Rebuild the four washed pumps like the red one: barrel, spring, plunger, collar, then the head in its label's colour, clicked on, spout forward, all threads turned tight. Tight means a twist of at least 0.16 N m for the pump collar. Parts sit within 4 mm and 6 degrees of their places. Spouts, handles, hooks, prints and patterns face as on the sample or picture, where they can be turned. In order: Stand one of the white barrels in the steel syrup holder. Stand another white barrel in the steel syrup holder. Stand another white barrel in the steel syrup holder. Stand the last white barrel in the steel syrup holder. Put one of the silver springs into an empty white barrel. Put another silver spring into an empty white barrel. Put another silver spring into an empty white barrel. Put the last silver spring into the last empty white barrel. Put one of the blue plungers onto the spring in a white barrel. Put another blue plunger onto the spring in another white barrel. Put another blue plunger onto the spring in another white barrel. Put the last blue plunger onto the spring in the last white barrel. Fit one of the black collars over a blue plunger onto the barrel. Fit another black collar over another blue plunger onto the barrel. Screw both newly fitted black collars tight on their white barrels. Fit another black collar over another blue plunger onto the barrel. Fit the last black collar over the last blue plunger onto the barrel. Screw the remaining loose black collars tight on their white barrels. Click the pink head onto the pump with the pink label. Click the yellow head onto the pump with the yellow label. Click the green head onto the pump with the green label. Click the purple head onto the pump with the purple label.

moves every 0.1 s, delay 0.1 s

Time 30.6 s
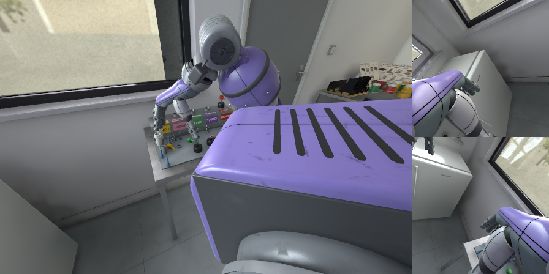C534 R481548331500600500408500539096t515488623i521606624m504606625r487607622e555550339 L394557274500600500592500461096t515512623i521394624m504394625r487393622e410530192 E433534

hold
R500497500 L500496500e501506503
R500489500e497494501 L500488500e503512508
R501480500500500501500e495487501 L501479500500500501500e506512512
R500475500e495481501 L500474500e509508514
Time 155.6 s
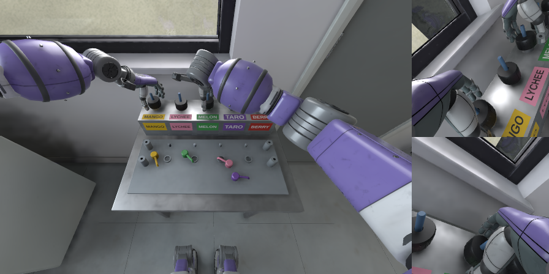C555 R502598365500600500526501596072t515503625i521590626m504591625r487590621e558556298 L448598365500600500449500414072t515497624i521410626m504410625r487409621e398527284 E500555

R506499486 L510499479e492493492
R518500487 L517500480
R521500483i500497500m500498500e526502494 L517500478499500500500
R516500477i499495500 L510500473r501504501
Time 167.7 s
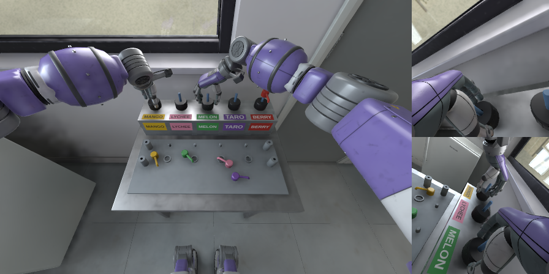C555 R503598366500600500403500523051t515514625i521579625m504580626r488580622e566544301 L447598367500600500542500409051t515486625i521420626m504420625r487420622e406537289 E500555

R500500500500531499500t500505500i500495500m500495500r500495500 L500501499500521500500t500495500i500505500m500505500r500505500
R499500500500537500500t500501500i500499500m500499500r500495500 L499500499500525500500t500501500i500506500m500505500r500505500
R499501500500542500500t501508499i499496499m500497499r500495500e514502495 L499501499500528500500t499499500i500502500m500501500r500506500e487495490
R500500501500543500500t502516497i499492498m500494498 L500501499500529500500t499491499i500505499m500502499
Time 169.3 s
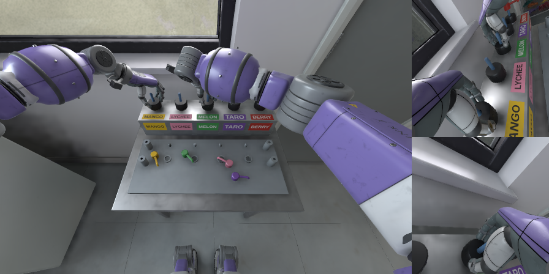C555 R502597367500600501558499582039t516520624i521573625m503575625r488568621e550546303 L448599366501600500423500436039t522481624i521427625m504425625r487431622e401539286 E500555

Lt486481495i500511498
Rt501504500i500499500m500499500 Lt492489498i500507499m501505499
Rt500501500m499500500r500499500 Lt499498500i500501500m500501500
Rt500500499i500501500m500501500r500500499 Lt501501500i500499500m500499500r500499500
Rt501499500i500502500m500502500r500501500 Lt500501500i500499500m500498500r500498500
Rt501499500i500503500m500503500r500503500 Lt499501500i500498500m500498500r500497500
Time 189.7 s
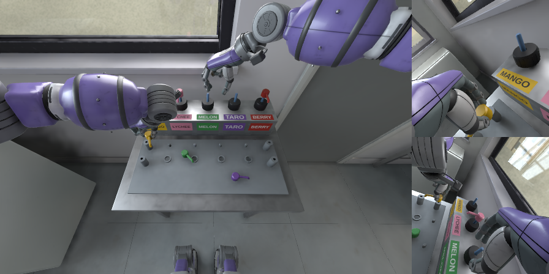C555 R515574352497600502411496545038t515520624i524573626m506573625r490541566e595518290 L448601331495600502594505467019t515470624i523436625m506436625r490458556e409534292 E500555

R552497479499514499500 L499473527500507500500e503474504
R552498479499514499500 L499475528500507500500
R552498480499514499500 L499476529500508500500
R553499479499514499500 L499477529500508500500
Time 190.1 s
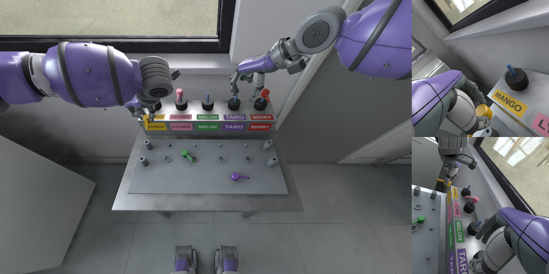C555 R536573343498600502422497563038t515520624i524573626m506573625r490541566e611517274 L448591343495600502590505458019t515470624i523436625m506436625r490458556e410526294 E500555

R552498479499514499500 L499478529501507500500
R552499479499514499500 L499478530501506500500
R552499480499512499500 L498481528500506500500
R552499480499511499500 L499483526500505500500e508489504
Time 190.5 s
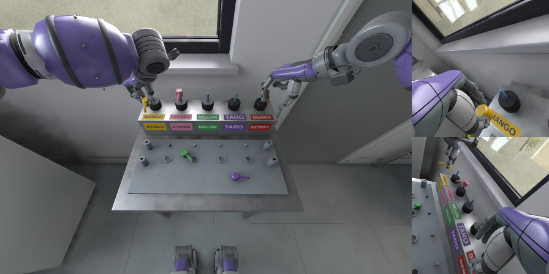C555 R558573334499600502436498577038t515520624i524573626m506573625r490541566e622520255 L447582355496600502586505449019t515470624i523436625m506436625r490458556e413522295 E500555

R549499481498510499500 L499487522501504500500
R543499483499509499500 L499489518501503500500
R536499486499507500500 L500492515
R528500489499505500500 L500494512500502500500
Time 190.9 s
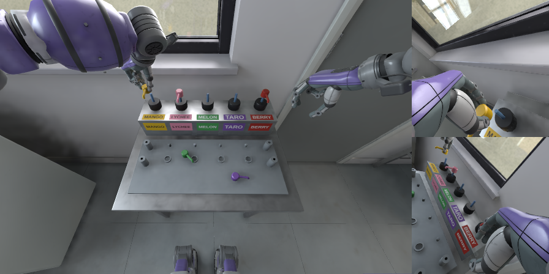C555 R577572327500600501447499585038t515520624i524573626m506573625r490541566e626523240 L447577363496600503583505444019t515470624i523436625m506436625r490458556e416519297 E500555

R520500492 L499496509
R512500495500502499500 L499498506
R506500498 L500499504
hold
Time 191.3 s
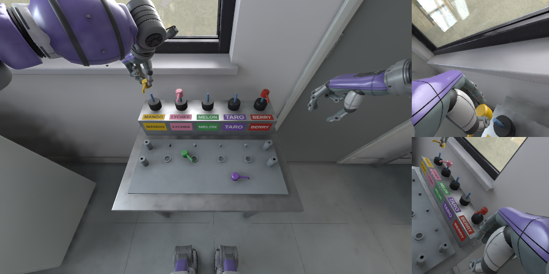C555 R585572323500600500451500587038t515520624i524573626m506573625r490541566e626525235 L447575367496600503582505443019t515470624i523436625m506436625r490458556e417519297 E500555

hold
R500500500
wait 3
R500499500
hold
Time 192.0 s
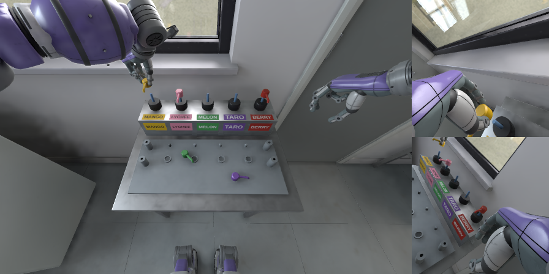C555 R585572323501600500451500587038t515520624i524573626m506573625r490541566e626525235 L447575367496600503582505443019t515470624i523436625m506436625r490458556e417519297 E500555

hold
hold
L501506499500504500500
L501512499500506500500
L501519499500505500500
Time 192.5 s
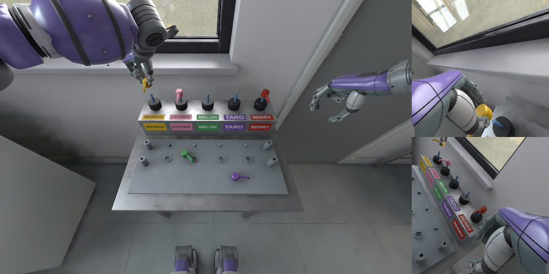C555 R585572323501600500451500587038t515520624i524573626m506573625r490541566e626525235 L447577367496600503580505440019t515470624i523436625m506436625r490458556e416520297 E500555

L500521500
L500519500
L500513500
hold
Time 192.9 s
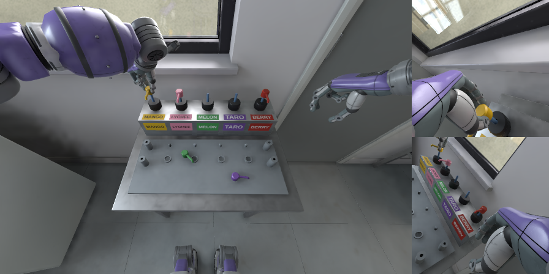C555 R585572323501600500451500587038t515520624i524573626m506573625r490541566e626525235 L447584367496600503578505438019t515470624i523436625m506436625r490458556e416524297 E500555

L500504499
hold
R500500501
hold
L501506500e502498501
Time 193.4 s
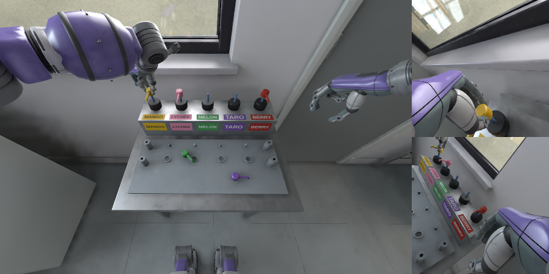C555 R585572323501600500451500587038t515520624i524573626m506573625r490541566e626525235 L447584367496600503578505438019t515470624i523436625m506436625r490458556e416524297 E500555

L501509499e503500502
L501512499499500499500
L501514499
L501516499
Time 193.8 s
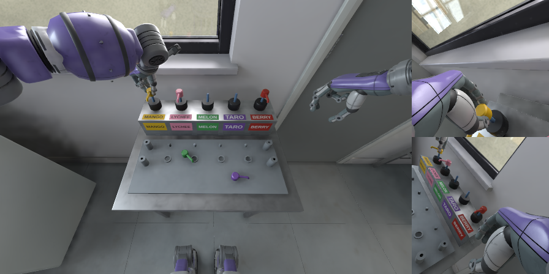C555 R585572324501600500451500587038t515520624i524573626m506573625r490541566e626525235 L447586367497600504579505438019t515470624i523436625m506436625r490458556e416524298 E500555

L501517498
L501517498
L500516498
L500511499
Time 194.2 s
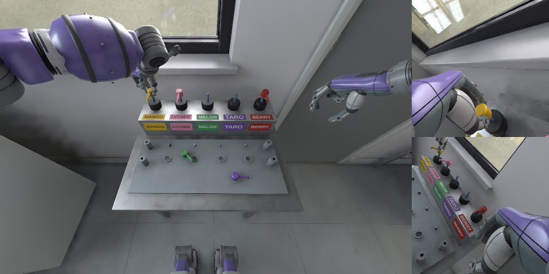C555 R585572324501600500451500587038t515520624i524573626m506573625r490541566e626525235 L448587367497600504579505438019t515470624i523435625m506436624r490458556e416525298 E500555

L499505500
L499500500499500501500
L499497500
hold
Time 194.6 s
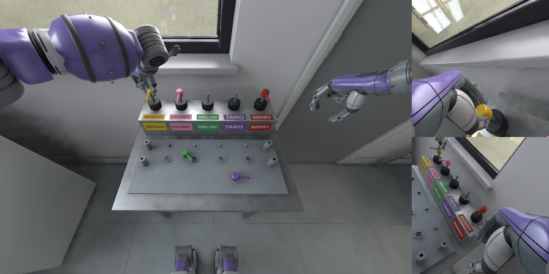C555 R585572323501600500451500587038t515520624i524573626m506573625r490541566e626525235 L447586367496600503578505438019t515470624i523435625m506436625r490458556e416524297 E500555

hold
hold
L500502500
hold
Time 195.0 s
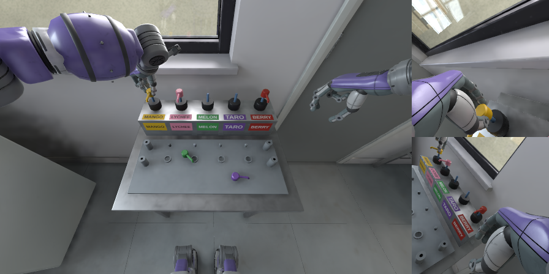C555 R585572323501600500451500587038t515520624i524573626m506573625r490541566e626525235 L447586367496600503578505438019t515470624i523435625m506436625r490458556e416524297 E500555

hold
hold
Lt502478492i499512496m500511495r500499500
Lt501492498i500504499m500504499
Lt500501500i500499500m500499500r500501500
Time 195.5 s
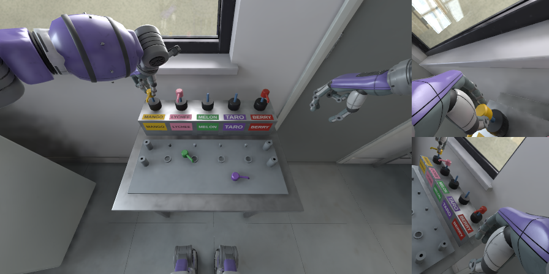C555 R585572323501600500451500587038t515520624i524573626m506573625r490541566e627525235 L447586367496600503578505438020t515470624i524435625m506435625r490457556e416524297 E500555

Lt500501500i499498500r500501500
Lt500501500i499498500m500498500
Lt500501500i500498500m500498500
Lt500506500i500495500m500494500r500500502
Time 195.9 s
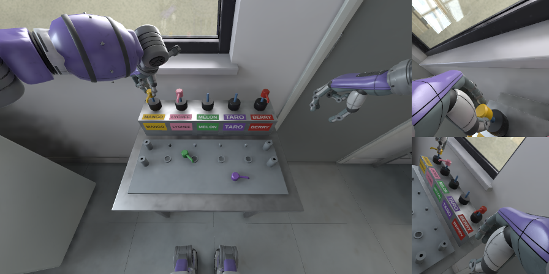C555 R585572323501600500451500587038t515520624i524573626m506573625r490541566e627525235 L447586367496600503578505438025t515473624i523432626m506433625r490458556e416524297 E500555

Lt500507500i500494500m500493500r500501505
Li500496500m500496500r500501506
Lr500501506
R499501500 L500499500r500501505
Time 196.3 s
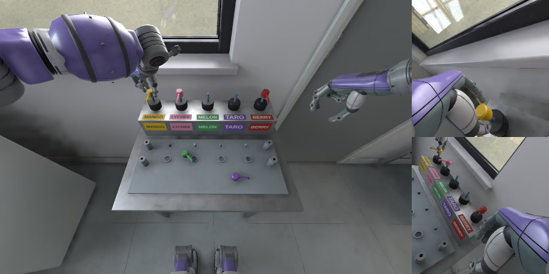C555 R585572323501600500451500587038t515520624i524573626m506573625r490541566e627525235 L447586367496600503578505438037t515479624i523427626m506427625r490459561e416524297 E500555

R497502499500498500500 L500496500m501500500
R493505497500496500500 L500492500r500500502
R487509493500491501500 L501486499500501500500
R480514490500486501500 L503482496500504500500
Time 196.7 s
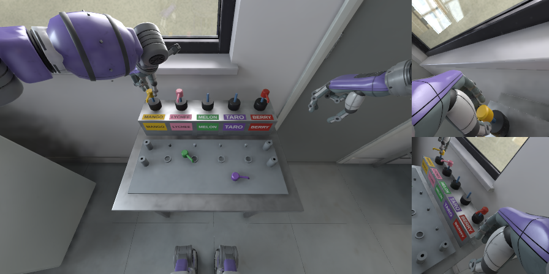C555 R583573323500600500447500585038t515520624i524573626m506573625r490541566e626525235 L447584367496600503578505438037t515480624i523427626m507427625r490460565e416523297 E500555

R473519487500479501500 L509486487500509500500
R469522486500473500500 L515494477500514500500e485492491
R467524485501469501500 L522504469500521500500e482496489
R466524484501466501500e496498523 L525511464500526500500e481500488
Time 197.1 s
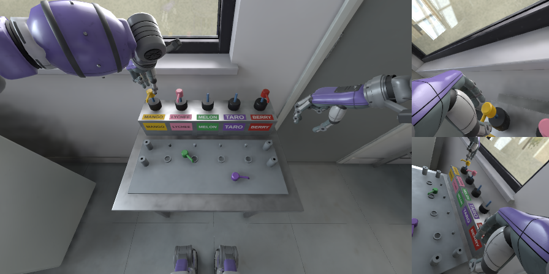C555 R572581317500600501423499564038t515520624i524573626m506573625r490541566e626525239 L452579360496600504568506427037t515480624i523427626m507427625r490460566e410520293 E500555

R467524484500464501500 L525518463499529500500e479506486
R469522486500465501500 L523520466499530500500e482507487
R469524485500464501500 L523525467499532500500e482510487
R470522487500465501500 L522525469500532499500e484510487
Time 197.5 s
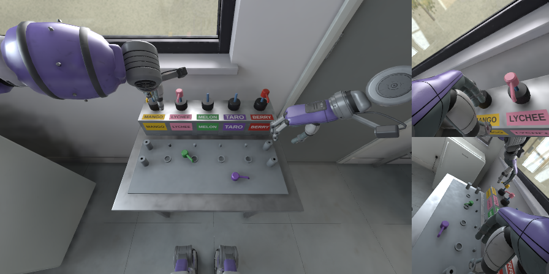C555 R558591311498600500402498519038t515520624i524573626m506573625r490541566e623525252 L462587346497600505532506405037t515480624i523427626m507427625r490460566e403523288 E500555

R470523486500465501500 L521528469500532499500
R468523486500465501500 L520529470500531499500
R467525485500465501500 L519532472499530500500
R467525486500466501500e471511543 L518531475499528500500e495512495
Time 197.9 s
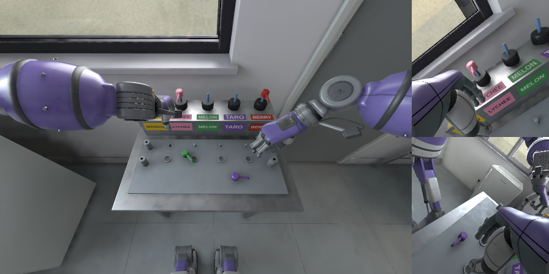C555 R545600305497600499405496469038t515520624i524573626m506573625r490541566e615528269 L471598333500600506488506401037t515480624i523427626m507427625r490460566e398529284 E500555

R468526486499468501500e469512540 L516530477500524500500e498511497
R470524486499472501500e468513535 L513528481500520499500
R475520488500479501500e474512525 L510523486500514499500
R481516491500486500500e480510518 L507519489499510500500
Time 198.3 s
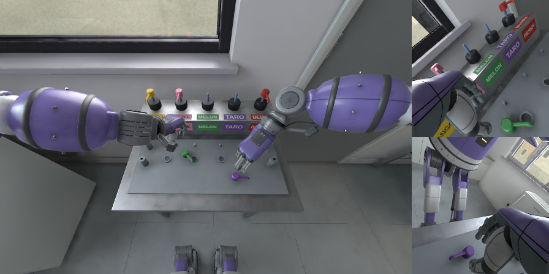C555 R532611299496600496427495432038t515520624i524573626m506573625r490541566e602533283 L477610324502600505456505410037t515480624i523427626m507427625r490460566e398533283 E500555

R489510495500492500500e487506511 L505511493500506500500
R494506497500496500500 L503506496500503499500
R497503498500498500500
L500501500
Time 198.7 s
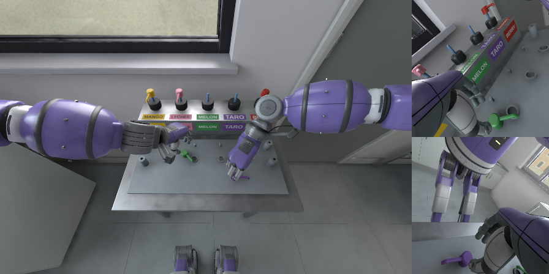C555 R528614297497600496435495424038t515520624i524573626m506573625r490541566e598535287 L479614321503600505449505414037t515480624i523427626m507427625r490460566e398535283 E500555

hold
hold
R501506501 L501506501
R501513501 L501513501
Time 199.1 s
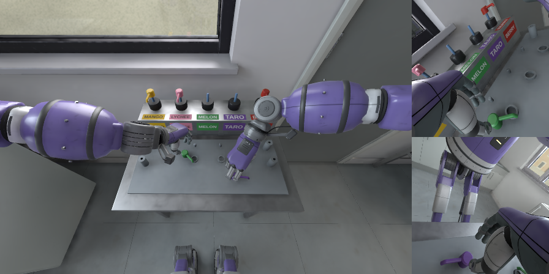C555 R528615297497600496435495424038t515520624i524573626m506573625r490541566e598535287 L479615322503600505449505414037t515480624i523427626m507427625r490460566e398536283 E500555

R500521501 L501522501
R500525500 L500525501
R500523500 L500523500500500501500
R500517500 L500517500
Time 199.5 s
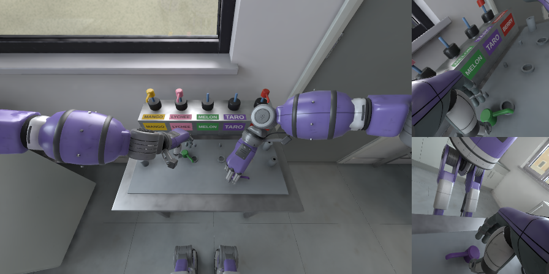C555 R528624297497600495435494424038t515520624i524573626m506573625r490541566e596541287 L479624322502600504449505414037t515480624i523427626m507427625r490460566e400542284 E500555

R500508500 L500509500
hold
R500500500
hold
Rt500502500i500496499m500498500 Lt500497500i500503500m500503500
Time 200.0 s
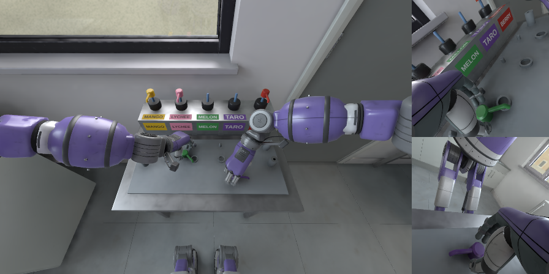C555 R528627297497600496435495424038t515520624i524573626m506573625r490541566e596542287 L479627322502600504449505414037t515480624i523427626m507427625r490460566e401543284 E500555

Rt500505500i500494499m500496500 Lt500495500i500506500m500505500
Ri500495500m500496500 Lm500505500
Rt500504500i500496500m500496500 Lt500496500i500506500m500505500
Rt500504500i500496500m500496500 Lt500496500i500506500m500505500
Ri500496500m500496500 Lt500496500i500506500m500505500
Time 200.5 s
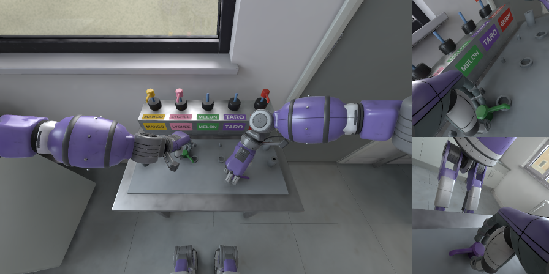C555 R528626297497600496435495424027t515526624i524566625m506568625r490541566e596542287 L479627322502600504449505414025t515474624i523434626m507434625r490460566e401543284 E500555

Rt500504500i500496500m500496500 Lt500501500i500501500m500505500
Rt500499500i500501500m500495500 Lt501494499i500504499m499503499
Rm500498500 Lt502481495i499509497m499507497r500500498
Rt501512497i499494498m500496498r500500499 Lt503471490i498514495m499511494r500500497
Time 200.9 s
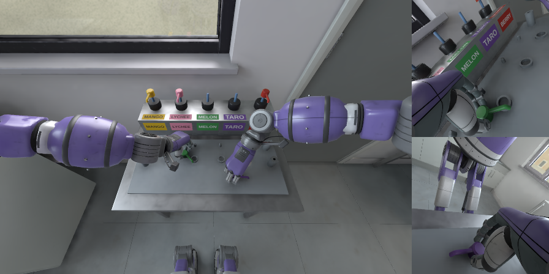C555 R528626297497600496435495424024t515526625i524565625m506564625r490541566e596542287 L479627322502600505449505414022t515474625i524437626m506437626r490460566e401543284 E500555

Rt502523493i498489497m500493496r500500497 Lt502478493i498511496m500509496r500500497
Rt501516496i499493499m500495498 Lt502478493i498513496m500510496r500500497
R500499500t501517495i499491498m499493497r500500497 L500499500r500500497
R500496500t502519494i499489497m499491497r500500497e501495501 L500496500e500495502
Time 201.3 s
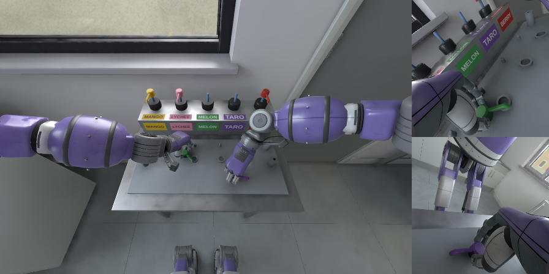C555 R528626297497600496435495424020t515529624i524564625m506564625r490541563e596542287 L479627322502600504449505414020t515472624i524437626m506437625r490460562e401543284 E500555

R500492502500501500500t502521493m500490496e502492500 L500492501500501500500r500499497e499492502
R500486507500504500500m500491496r500501497e504491499 L502487504500502500500e500488503
R501480514500508500500e506489497 L505482508500504500500e501484505
R501475523500513500500r500501497e507487497 L508477514500507500500r500499498e504479509
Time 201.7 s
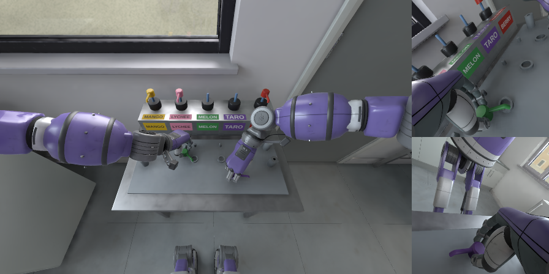C555 R528621300497600496431495428020t515529624i524564625m506564625r490541559e597539287 L480622323502600504447505415020t515472624i524437626m506437625r490459558e401539285 E500555

R502471531500518501500e508486497 L510472519500509500500e507472511
R502468538500523501500e508485496 L512469524500512500500e511465514
R502467542500526500500i498489496r500501499 L514467526500514500500r500499499
R502467544500529500500 L515467529499516500500e521458515
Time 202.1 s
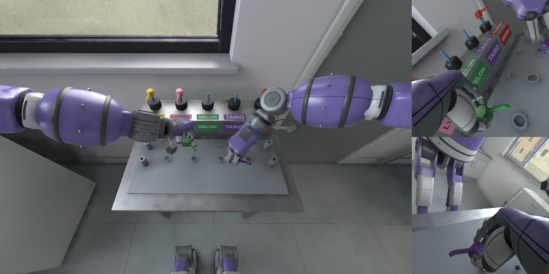C555 R529610312495600497415494448020t515529624i524564625m506564625r490542557e600532286 L484611331503600504436505423020t515472624i524437626m506437625r490458557e405525290 E500555

R502469543500530500500 L515468529499516500500e523460513
R502470541500529500500 L515469528500515500500t502476492e523467511
R501474538500526500500t503522493i498488496m500490496 L513473525500514500500t503473491i497515495m499512495e517483508
R501474538500526500500t503523492 L513473526500514500500t503470489i497517494m499514494e509504506
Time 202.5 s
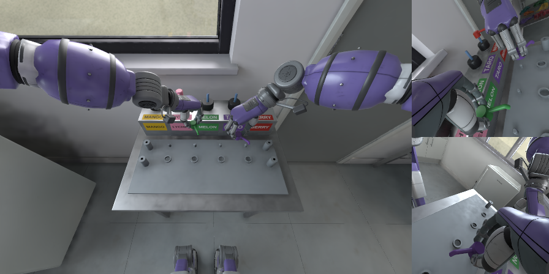C555 R529598330495600499401494486020t515529624i524563625m506564625r490543556e601526285 L490599342503600503421504439020t515472624i524437626m506437625r490457556e414513295 E500555

R502472541501528500500 L514470528500515500500t504469488
R502471543501528500500m499490496 L515471528500516500500
R502470546500528500500e489477507 L516469529500516499500
R502473543500525500500t503525492i497487496m499489496 L515473527500514499500
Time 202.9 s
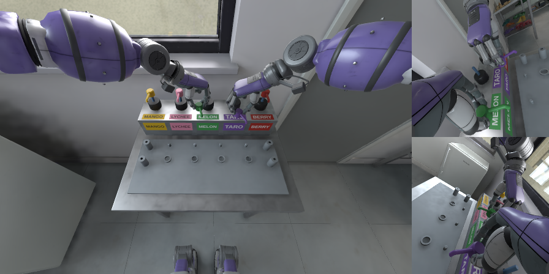C555 R530585347494600501403494525020t515529624i524563625m506564625r490543556e599519287 L496586354504600502410505457019t515471624i524437626m505438625r490457556e420519298 E500555

R501475539501521500500t504528490i497485495m499488495 L514476525500511500500
R501481532501516500500t504529489m499487495 L511482520500508500500
R501486525500511500500i498484494m500487494 L509485516501506500500
R501491517500507500500 L506490512501504500500
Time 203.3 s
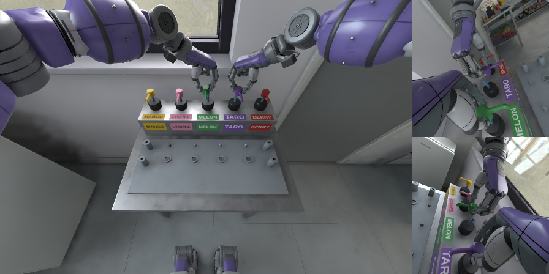C555 R531576362495600503414494551019t515529624i524564625m505564625r490543556e593514290 L502577363505600501404505471019t515471624i524437626m505438625r490457556e430522302 E500555

R500495511500504500500 L504494508
R501498506 L502498504t502477492i498514495m501510496
R500499502501501499500 L501499502t502478493m501509496
hold
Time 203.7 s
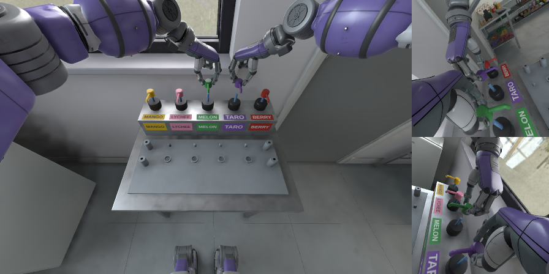C555 R531575367495600502417494556019t515529624i525563625m507564625r490543556e591513292 L503575366505600502404505474019t514472624i524437626m506437625r490457556e433522303 E500555

hold
L500500500500501500500
hold
hold
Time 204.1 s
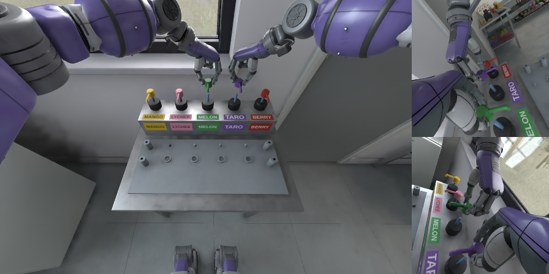C555 R531574366496600503417495556019t515529624i525563625m507564625r490543556e591513291 L503575367505600501403505475020t514472624i524438626m507437625r490457556e434522303 E500555

hold
R501506500499502501500 L500506499500495500500
R501513499499504502500e502503499 L499513499501491500500
R501520499e500507502 L499520500501493500500
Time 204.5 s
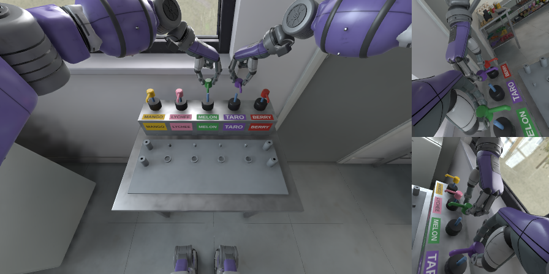C555 R531576366495600503418494557019t515529624i525563625m507564625r490543556e592514291 L503576366505600502405505470020t514472624i524438626m507437625r490457556e432522303 E500555

R500522499e500508501 L500522500
R500520500 L500520500t504477492
R500513501 L500513501
R500506500 L499506500
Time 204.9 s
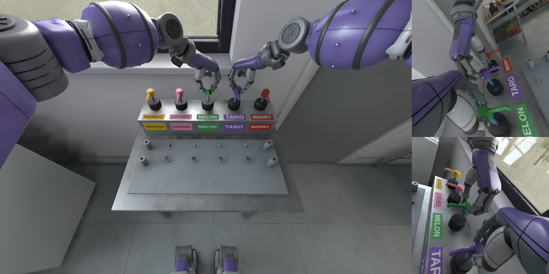C555 R531584366494600503419494559019t515529624i525563625m507564625r490543556e591517292 L503584366505600503406505467020t514472624i524438626m507437625r490457556e432526303 E500555

Lt504475492m499510496
R500503500 Lt504473490i497515494m499511495
L500504500t504470489i497517494m499513495
R500503500499500500500 Lt504469488
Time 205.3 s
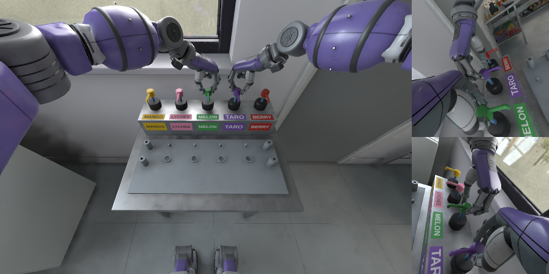C555 R531584366494600503419493559019t515529624i524563625m506563624r490543556e591517292 L503584367505600503406506466019t515472624i524438625m506438625r490457556e432526303 E500555

R500503501496500499500 L499506500499500501500e503498501
R499503501494500497500 L498509500i496518493m499513494
R499505501 L499511500499500502500
R501509500498500499500 L498514499
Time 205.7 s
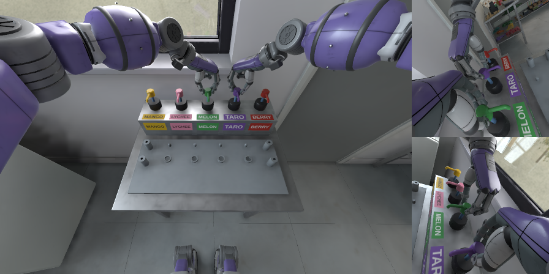C555 R531584367496600498419498559019t515529624i524563625m506563624r490543556e589517294 L503585367505600503406505466019t514472624i524438626m506438625r490457556e432525303 E500555

R502512499 L499516499
R502514499498500499500 L498518500
R502516499m499488496 Li498517494m500514494
R502518499 L498513500
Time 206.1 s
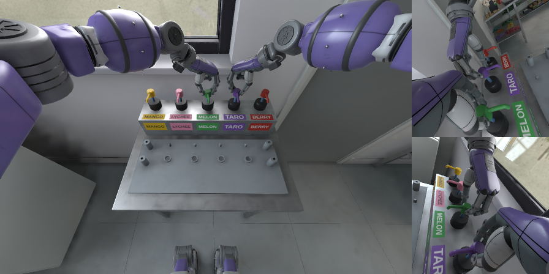C554 R531586367496600498419498559019t515529624i524563625m506563624r490543556e589518295 L503587367504600503406505466019t514472624i523438626m506438624r490457556e433527304 E500555

R502515500 L499509500
R502513499 L500504500499500500500
R501509499 L501501501
R501504500499499499500 L501499501
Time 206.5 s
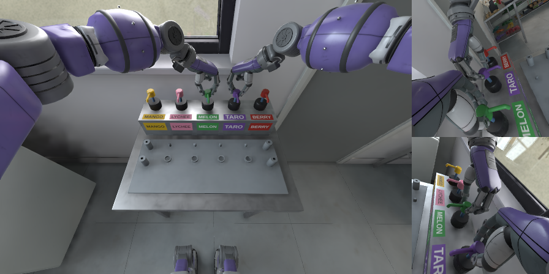C555 R531586367496600498419498559019t515529624i524563625m506563624r490543556e589519295 L503586367504600503406505466019t515472624i525438626m506438624r490457556e432526304 E500555

R500501500500500500500 L501498501500501500500
R500499500 Lt503472490i497515495m499512495
R500498500 L500500500t503478493i497512496m500510496
R500499500t503529488i497485495m500487494 L500502500m500510496
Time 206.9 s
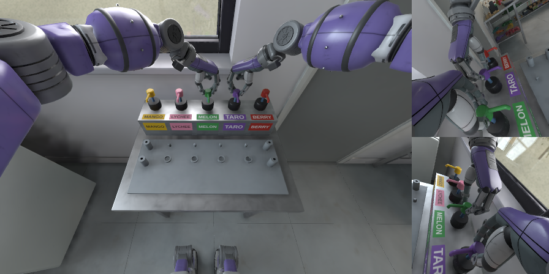C555 R531586366496600498419498559019t515529624i525563625m506564625r490543556e589518294 L503586367504600502406505466019t515472624i525438626m506438625r490457556e432526303 E500555

R500500500
R500502500
R500502500
hold
